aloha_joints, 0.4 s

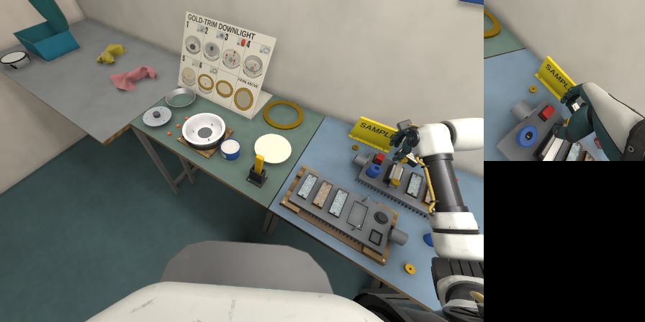R joints 16 43 95 31 -74 21, 505 -488 110, 0 1 -100, 96 -30 -1, 49, tips 15 15 125, 23 79 125, 7 79 125, -10 40 66, -22 39 59. Torso joints 376. Base. Camera 73 -1 646, 56 4 -83, 7 -100 -1
[0.279, 0.748, 1.657, 0.549, -1.286, 0.360, 0.51, 0.015, 0.015, 0.125, 0.023, 0.079, 0.125, 0.007, 0.079, 0.125, -0.010, 0.040, 0.066, -0.022, 0.039, 0.059, 0.376, 0.000, 0.000, 0.000]

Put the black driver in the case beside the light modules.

[0.583, 0.622, 1.149, 0.220, -1.203, 0.502, 0.52, 0.015, 0.015, 0.125, 0.023, 0.078, 0.125, 0.007, 0.079, 0.125, -0.010, 0.040, 0.066, -0.021, 0.039, 0.059, 0.376, 0.000, 0.000, 0.000]
